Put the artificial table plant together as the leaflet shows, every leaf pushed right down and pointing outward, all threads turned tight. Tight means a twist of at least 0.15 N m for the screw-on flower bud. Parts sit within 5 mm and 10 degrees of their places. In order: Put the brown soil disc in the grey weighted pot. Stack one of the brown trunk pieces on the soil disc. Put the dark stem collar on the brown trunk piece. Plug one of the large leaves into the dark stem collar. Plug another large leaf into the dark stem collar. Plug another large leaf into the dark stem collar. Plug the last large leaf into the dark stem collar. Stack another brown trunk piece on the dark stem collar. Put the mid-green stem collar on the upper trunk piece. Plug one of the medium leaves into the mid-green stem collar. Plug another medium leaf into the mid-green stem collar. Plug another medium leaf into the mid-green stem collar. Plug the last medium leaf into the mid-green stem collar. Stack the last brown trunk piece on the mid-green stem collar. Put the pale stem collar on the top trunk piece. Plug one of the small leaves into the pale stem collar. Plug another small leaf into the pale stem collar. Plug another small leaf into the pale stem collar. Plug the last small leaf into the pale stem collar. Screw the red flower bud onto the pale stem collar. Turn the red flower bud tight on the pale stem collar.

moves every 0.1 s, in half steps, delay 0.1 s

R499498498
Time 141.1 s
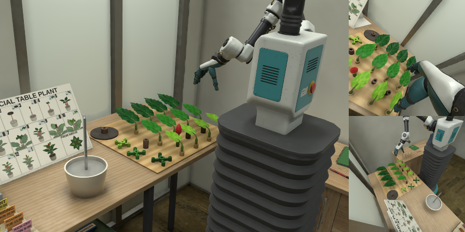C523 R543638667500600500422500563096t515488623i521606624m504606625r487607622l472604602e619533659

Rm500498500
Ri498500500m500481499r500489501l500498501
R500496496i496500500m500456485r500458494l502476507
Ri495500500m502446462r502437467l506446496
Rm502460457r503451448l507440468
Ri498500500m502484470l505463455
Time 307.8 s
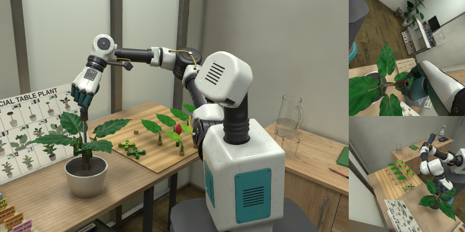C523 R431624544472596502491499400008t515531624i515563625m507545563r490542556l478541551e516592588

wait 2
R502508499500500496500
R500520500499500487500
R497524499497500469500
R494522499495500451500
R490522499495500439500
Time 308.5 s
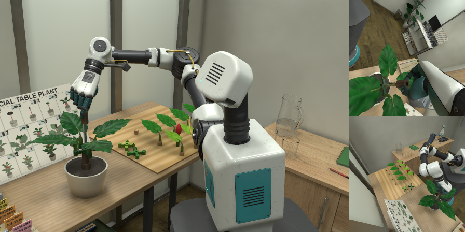C523 R431627544481598501491499400008t515531624i515563626m507545563r490542556l478541551e513590586

R489528498495500439500
R492544498496500448500
R496558498497500462500
R500568500498500478500
R502566499500500488500
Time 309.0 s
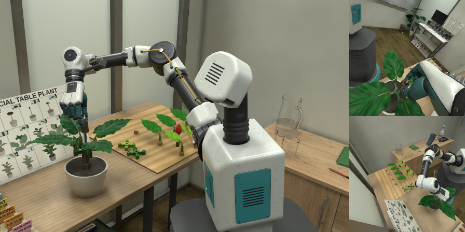C523 R430637544526597497491499400008t515531624i515563626m507545563r490542556l478541551e494585573

R503558498501500497500
R503546498
R503526498
hold
hold
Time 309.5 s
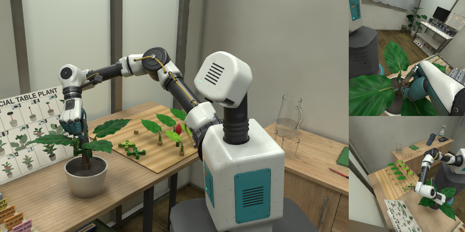C523 R430650544531595496491499400008t515531624i515563626m507545563r490542556l478541551e491589574

hold
Rt501512497i502488497
Rt501500500i500499500
Rt500498500i500502500
Rt500496500i500504500
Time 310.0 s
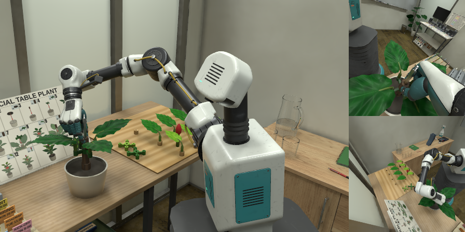C523 R430650544530595496491499400009t515530624i515564626m507545563r490542556l478541551e491589574

Rt500492499i500509499m500500502r500499502l500499502
Rt500492500m500499505r500497503l500499504
Rt500495500i500504500m500500506r500499506l500499503
Rm500500506r500499504l501499505
R502490499m500500506
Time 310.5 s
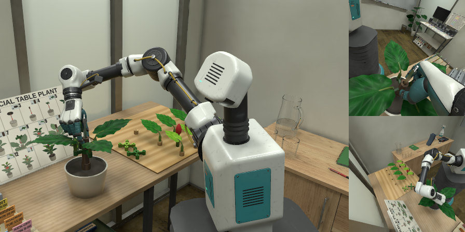C523 R430650544530595496491499400022t515521624i515573625m507544568r490540560l478540555e491589574

R497474499r500500502l501499504
R490454499r500500502l500500502
R483438499r500500502
R478418500r500500502
R474398500r500500502
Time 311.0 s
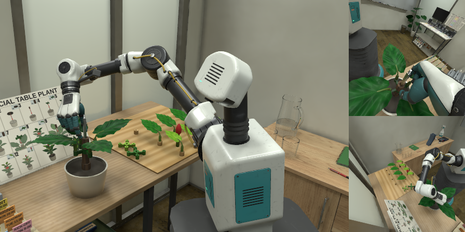C523 R428645544530595496491499400023t515521624i515573626m507544573r490540564l479539559e489587571

R477386498500504500500m500500501
R486390497501506497500
R497408495501508497500
R503432493
R504458495500504500500
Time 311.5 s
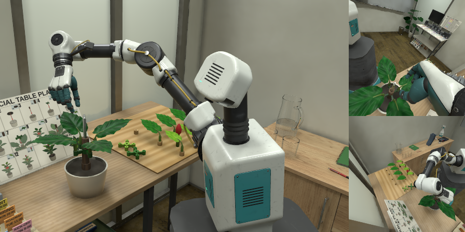C523 R423621544531595496488499401023t515521624i515573626m507544574r490540566l478539559e485582562

hold
R503492498
hold
hold
B496499495
B484497482
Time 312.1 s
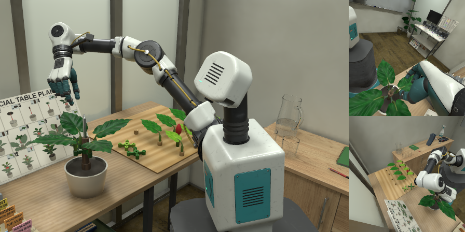C523 R423614544531595495486499401023t515521624i515573626m507544574r490540566l478539559e485580561

B470495468
B463494461
B467495465
B482497480
hold
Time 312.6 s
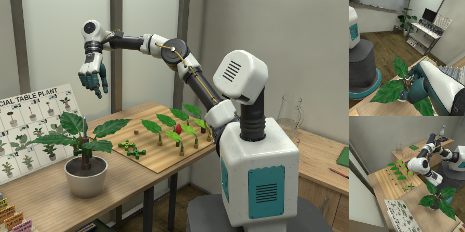C523 R446613563529595491476498403023t515521624i515573626m507544574r490540566l478539559e509580573

hold
hold
hold
hold
hold
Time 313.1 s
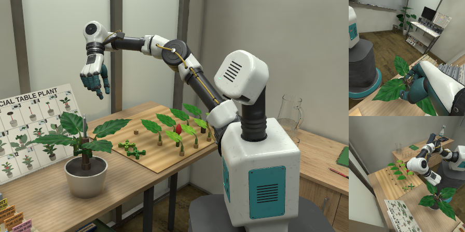C523 R444615563531595492475500403023t515521624i515573626m507544574r490540566l478539559e509581573

hold
hold
hold
hold
R512510511500502500500
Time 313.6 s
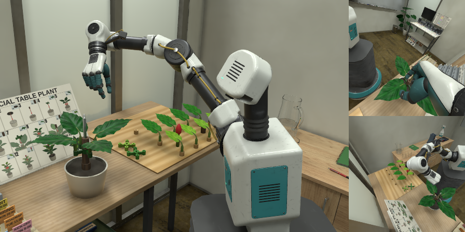C523 R446614563530595491475499403023t515521624i515573626m507544574r490540566l478539559e509581573

R519526526500506500500
R528550548499510498500
R536568567501512497500
R544586584500516496500
R548596595500518496500
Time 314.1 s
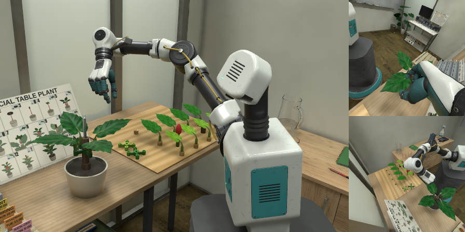C523 R450623572531595489469499405023t515521624i515573626m507544574r490540566l478539559e515585581

R551602598500518496500
R552602600501518497500
R551602595501518497500
R550606594501516497500
R542612577501512497500
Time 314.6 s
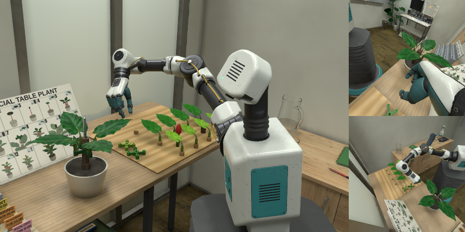C523 R461648596532593483455499411023t515521624i515573626m507544574r490540566l478539559e525602595

R532618558501510497500
R520608532
R512596511
R506586498
R504578495
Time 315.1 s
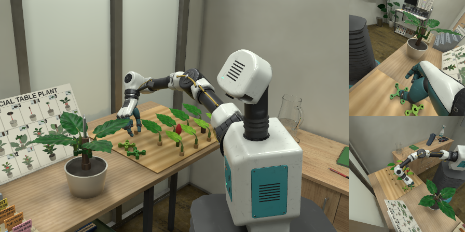C523 R468676609532593481449500414023t515521624i515573626m507544574r490540566l478539559e525615598

R503566498
R503550498
R503528498
hold
hold
